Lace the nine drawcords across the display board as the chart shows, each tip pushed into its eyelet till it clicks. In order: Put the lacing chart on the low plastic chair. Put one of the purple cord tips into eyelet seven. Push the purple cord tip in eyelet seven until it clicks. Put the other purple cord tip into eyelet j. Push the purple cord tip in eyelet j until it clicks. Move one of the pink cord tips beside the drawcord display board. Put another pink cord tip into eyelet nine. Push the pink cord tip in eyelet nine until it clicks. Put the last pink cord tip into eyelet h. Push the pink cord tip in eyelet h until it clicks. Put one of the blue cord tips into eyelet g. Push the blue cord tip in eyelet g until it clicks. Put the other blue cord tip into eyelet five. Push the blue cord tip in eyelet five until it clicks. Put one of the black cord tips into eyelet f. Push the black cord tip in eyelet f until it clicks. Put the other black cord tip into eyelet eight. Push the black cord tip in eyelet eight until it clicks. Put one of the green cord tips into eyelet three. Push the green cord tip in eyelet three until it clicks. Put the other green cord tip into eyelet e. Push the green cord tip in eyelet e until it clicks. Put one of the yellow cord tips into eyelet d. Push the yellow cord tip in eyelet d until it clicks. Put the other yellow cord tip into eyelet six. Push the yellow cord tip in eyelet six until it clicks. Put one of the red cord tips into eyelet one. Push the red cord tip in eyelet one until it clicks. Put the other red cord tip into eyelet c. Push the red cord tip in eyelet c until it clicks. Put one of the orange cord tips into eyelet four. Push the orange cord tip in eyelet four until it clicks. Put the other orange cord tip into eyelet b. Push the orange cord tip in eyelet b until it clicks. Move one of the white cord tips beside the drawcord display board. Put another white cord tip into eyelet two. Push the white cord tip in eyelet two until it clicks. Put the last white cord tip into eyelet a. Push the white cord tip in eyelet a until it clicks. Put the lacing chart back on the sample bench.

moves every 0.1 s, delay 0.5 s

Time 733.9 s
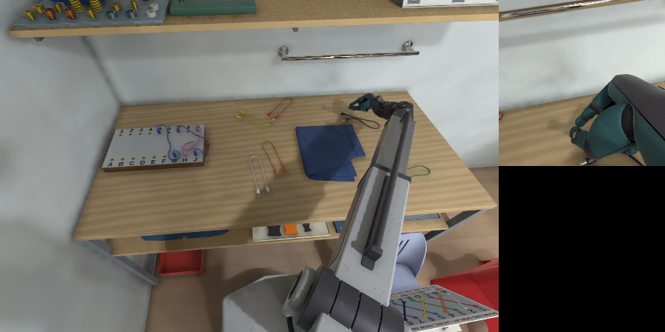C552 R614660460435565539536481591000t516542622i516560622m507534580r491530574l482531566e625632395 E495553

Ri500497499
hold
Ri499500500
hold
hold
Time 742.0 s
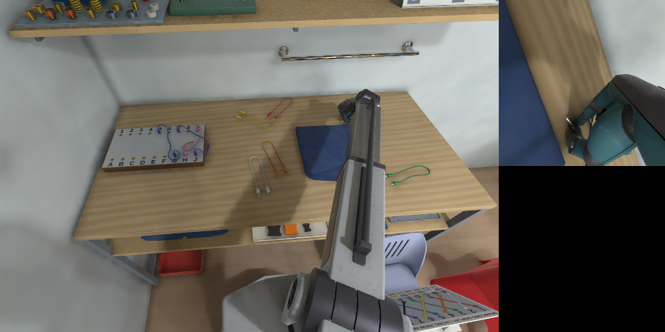C552 R614687465537592511457507590000t515535622i516562622m506536586r491532579l482532570e602634414 E495553

hold
R500502501t501504499m501498496r500499496l501499496
Ri500497500m501498496r500499496l501499496
Rm501498496r500499496
Rt500504499m500499496r500499496l501500496
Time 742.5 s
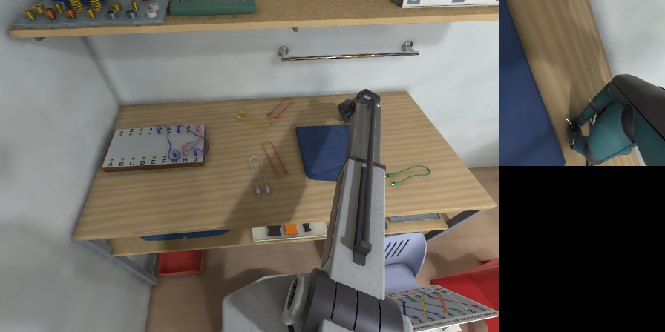C552 R614687465537592511457507590000t515538621i516562622m506536586r491531578l482532569e602634414 E495553

Rt500507498i501496499m500499496r500499496
Ri501495499m500499496r500499496l501500497
Rm500499496r500499496
R500501500m500499496r500500496
hold
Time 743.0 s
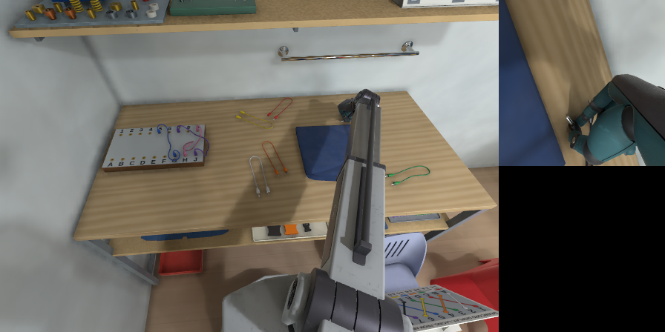C552 R614687465537592511457507590000t515538621i516561622m507533580r492530572l483531563e602634414 E495553

R500500501
R500499501t501505499m500501499
R500497500
R500493500t500503500i500496499m500501501r499501500l500501502
R500487500m500500503r499501501l500501503
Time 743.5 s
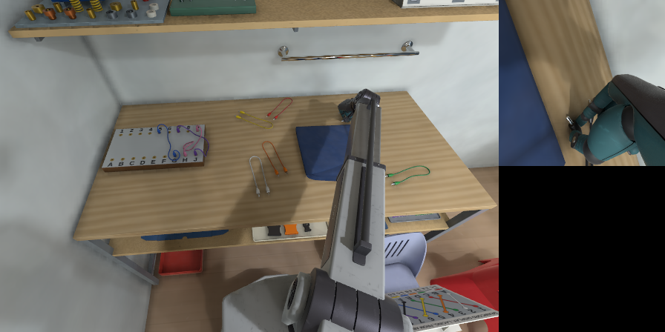C552 R614687465537592511457507590000t515539621i516562622m507532574r492529567l483530559e602634414 E495553

R501479499500501502500m500500504l500500504
R501471496502502505500r500500501
R502464492504504509500
R503458488505506512500
R503458486506506514500
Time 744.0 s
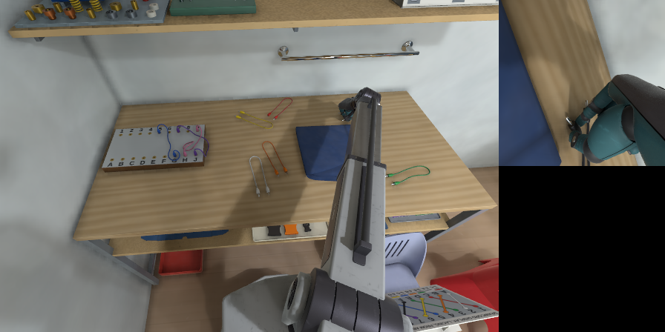C552 R614684465537592510457507590000t515538622i516561622m507533575r492529568l483531560e602631414 E495553

R503461486508506515500t501505498
R504464486508506514500t501506498i501496499
R504466486508505514500t501507498i501495499m500501500r500500498l501501500
R503466486508504514500t501507498i501494499m500500499r500500497l501501499
R503468486508504513500i501493499m500500498r500500496
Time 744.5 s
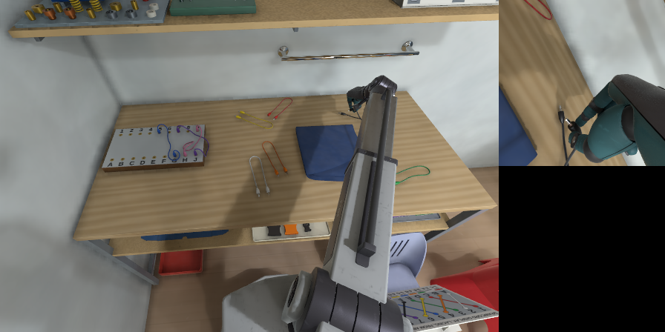C552 R615661460518597517466490594000t514538623i516561622m507533577r492530570l483531562e607615405 E495553

R503468486509504512500m500499497l501500499
R501467486509503512500t501508497i501492498r500500496l501500499
R500467484509502512500
R499466483509502512500
R497464480508501511500
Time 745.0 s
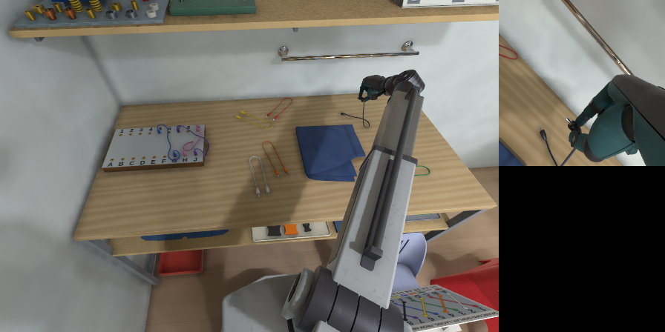C552 R616644453498596529478471593000t515539622i516561622m507533576r492530569l483531561e614605391 E495553

R494463477507500511500
R491462474505500511500
R487463472503500510500
R484468473501499508500
R486478478498498506500
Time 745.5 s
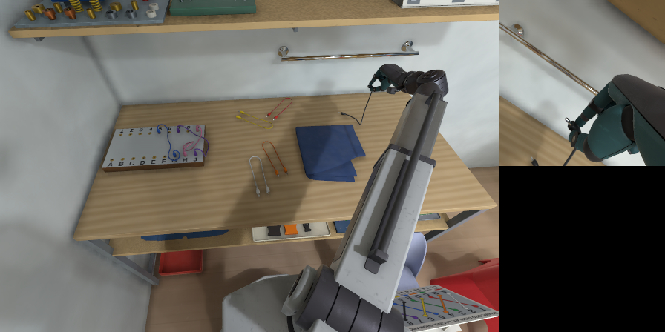C552 R615624444479587545491452587000t515539622i516561622m507533574r492530566l483531559e617597377 E495553

R488485483497498504500
R487486485497498503500
R482485481494498504500
R474482474490497504500
R467482470488496503500
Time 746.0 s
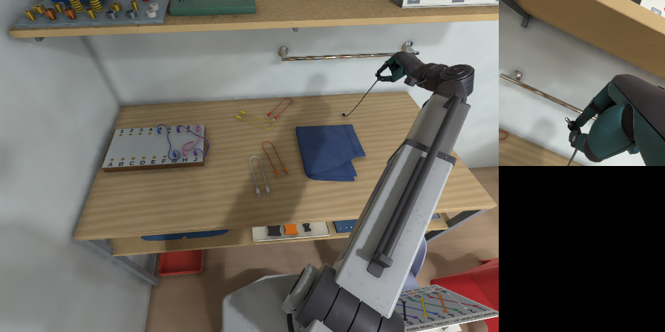C552 R608606430466580549499448585000t515539622i516561622m507533574r492530566l483531559e614586363 E495553

R462483472487497503500
R463485479488497503500
R469486488489497503500
R474488495491499504500
R475491499493500504500
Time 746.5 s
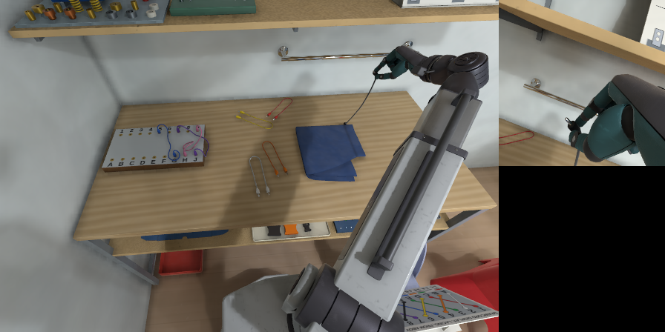C552 R595597416459584536498460592000t515539622i516561622m507533574r492530566l483531559e606575354 E495553

R474494502496500503500
R471495504498500502500
R465497502499501502500
R457497499500501503500t501507498i501493499
R451497498500501503500t501508497
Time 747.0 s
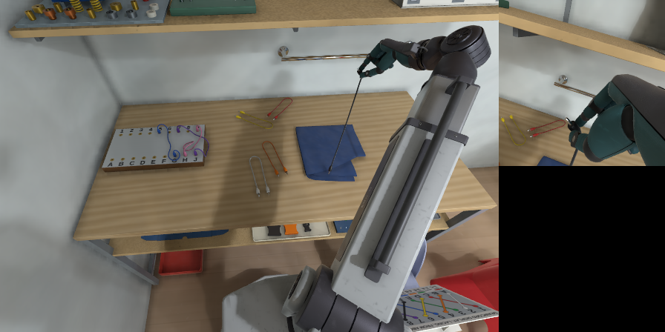C552 R579590408453586519498477597000t515539622i516561622m507533574r492530566l483531559e594565353 E495553

R449497500500501502500i501492498
R448498502500501502500
R448498503500502503500m500500499
R449498502
R449497500501501502500
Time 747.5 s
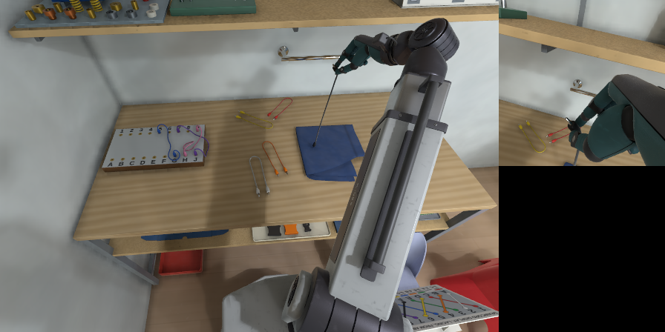C552 R557587408450584519501479598000t515539622i516561622m507533573r492530566l483531559e577564352 E495553

R461498500501501502500
R482499500
R497500501500500501500
Rt501507498i501494499
Rt501505498i501496499m500500502r499500500l500500502
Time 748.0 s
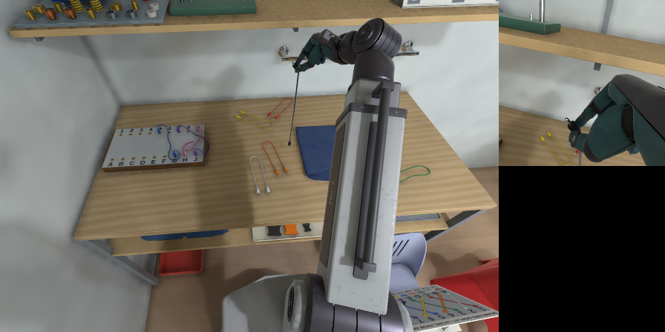C552 R528586409447583520504479598000t515539622i516560622m507533573r492530566l483531559e553564350 E495553

Rm500500503r499500501l500500503
Rt500505499m500501504r499500502l500500504
R501501502i500496499
hold
hold
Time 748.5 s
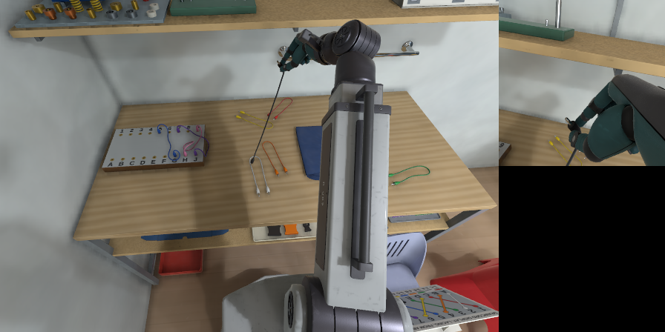C552 R524586408447582521505479598000t515539622i516561622m507533573r492530566l483531559e550565349 E495553

R501500501
hold
hold
R478499499500501501500
R456498497500501502500m500500502r500501500l501500502
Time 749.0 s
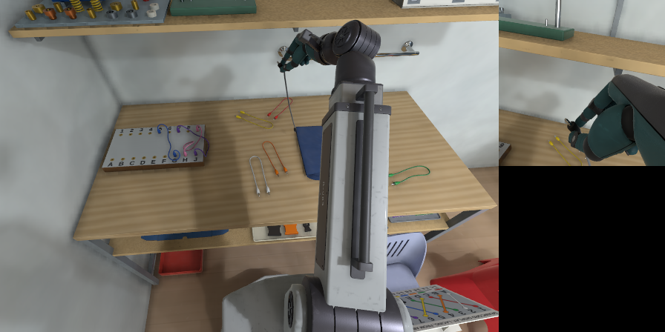C552 R524586409447582521505479598000t515538623i516561622m507534576r492530570l482531562e550565350 E495553

R448498495500501502500
R448497495500501502500t501507497r500500499
R449497494500502502500t501508497i501495499m500500501l501500500
R449497493500502503500t501510497i501493499m500499500r500499497
R449497493500501503500t501510497i501492498m500499499r500499496l501500499
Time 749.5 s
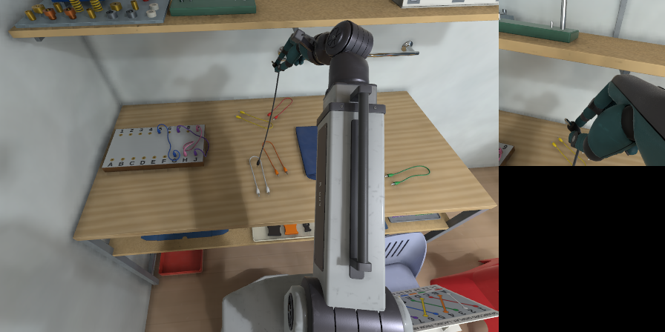C552 R514586408446581521506479598000t515538623i516561622m507534576r492530570l482531562e542565349 E495553

R450498492500501503500m500499498l501500498
R450498492m500500497r500500496
R450497492500501502500l501501499
R450497491500501503500r500500497
R450498490500501503500
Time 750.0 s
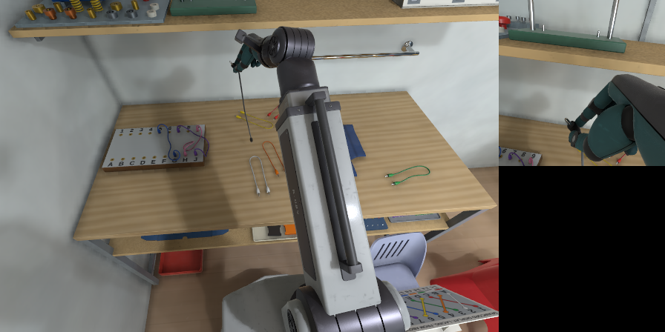C552 R485584404444579523510479597000t515539623i516560622m507533576r492530569l483531562e519564345 E495553

R450498490500501503500
R450497490501501503500
R451497490501501502500
R451497490500501502500
R451497489500501503500
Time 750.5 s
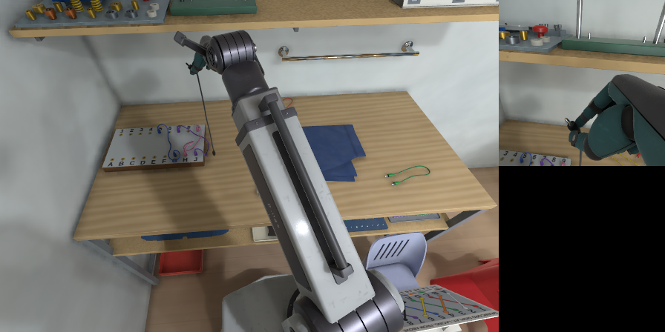C552 R457583398441577525514479597000t515539623i516561622m507533574r492529567l483531559e497564340 E495553

R451497489500502503500
R451497488500502503500
R451497488500501503500
R451497488500501503500
R451497487500501503500
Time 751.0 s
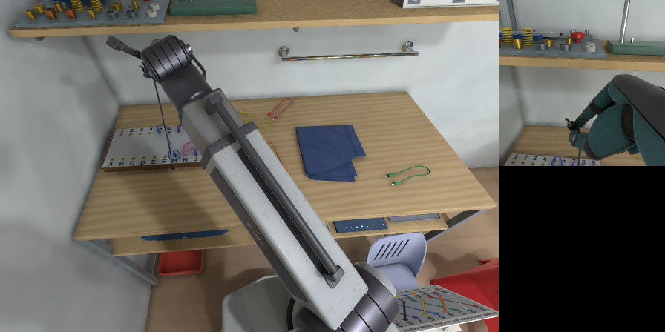C552 R429581392439574527517479596000t515539623i516561622m507533574r492529566l483531559e473563335 E495553

R452497485501501502500
R452497485501501502500
R454497485500501503500
R458497486500501503500
R463497487500501502500
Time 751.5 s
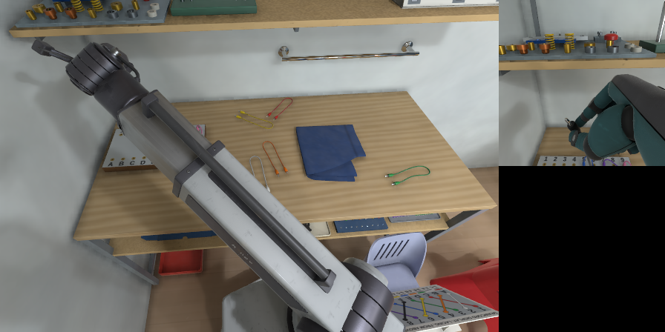C552 R400579385437571530522479595000t515539623i516561622m507533574r492529566l483531559e448562330 E495553

R466498488500501502500
R471499490
R477500492t501509497i501494499m500499499
R481500493t501508497m500499500
R485500494t501507497i501495499m500500502r499500500l501500502
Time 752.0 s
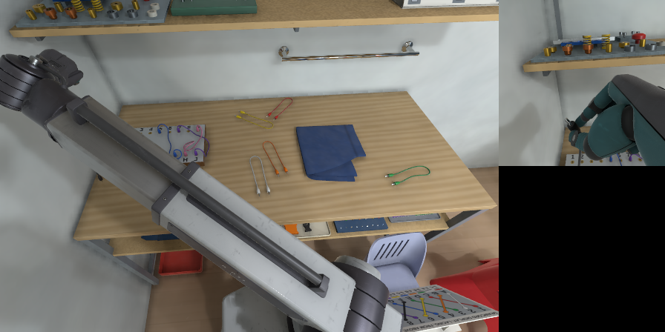C553 R375582372435569532524479595000t515539623i516560622m507533574r492529566l483531559e425565319 E495553

R489499496m500500503r499500502l500500503
R492499497m500500503l500500504
Rm500500503
hold
hold
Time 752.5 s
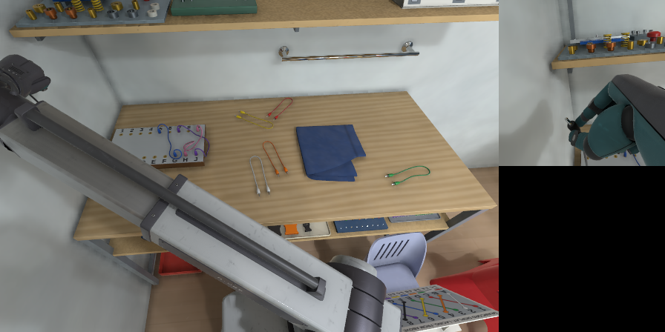C553 R362582367434568532525479595000t515539623i516561622m507533574r492529566l483531559e413565315 E495553

hold
hold
R502499502
hold
R501499502
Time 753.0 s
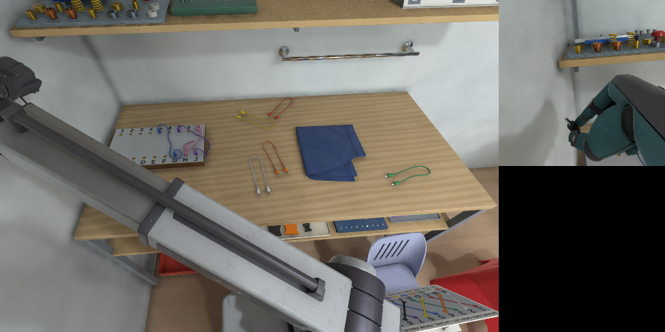C553 R360582366434568532525479595000t515539623i516561622m507533576r492529569l482531562e411564314 E495553

Rr500501500l501500502
hold
hold
R501506501500500499500
R502513501
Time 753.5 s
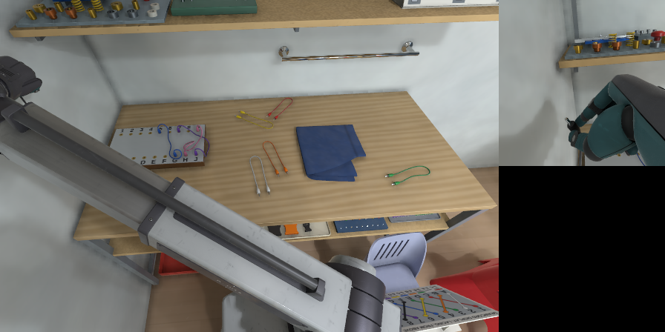C553 R360582366434568532525479595000t515539623i516561622m507533576r492529569l482531562e411564314 E495553

R502522502499500499500
R505530503498499498500
R512536506498499496500
R522538509498499495500
R532533512497499494500
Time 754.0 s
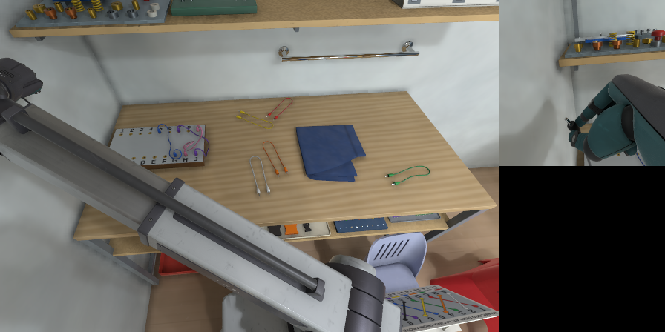C553 R360585366435568532525479595000t515539623i516561622m507533576r492530571l482531563e411567314 E495553

R541526516496499493500
R545521518496499493500r500499499
R545519518496498492500t500509497i500494499m500500501r500499498l501501500
R544520517495498490500i501493499m501500500r500499497l501500499
R543522517495498489500t501510496i501492498m500500499r500500496l501500498
